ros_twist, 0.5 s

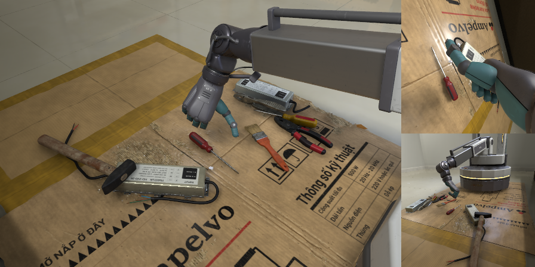R 759 -22 102, 36 -16 -92, -30 91 -28, 0, tips 104 64 58, 19 31 73, 5 29 74, -8 26 68, -21 28 64. Camera 325 434 655, 51 -53 -68, -72 -69 0

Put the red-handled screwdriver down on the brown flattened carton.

twist: {linear: {x: -0.005, y: -0.010, z: 0.001}, angular: {x: 0.27, y: 0.39, z: -0.47}}
gripper: {position: 0.000}
thumb: {thumb_x: 0.000, thumb_y: 0.001, thumb_z: -0.003}
index: {index_x: 0.000, index_y: 0.000, index_z: 0.000}
middle: {middle_x: 0.000, middle_y: 0.000, middle_z: 0.000}
ring: {ring_x: 0.000, ring_y: 0.000, ring_z: 0.000}
little: {little_x: 0.000, little_y: 0.000, little_z: 0.000}
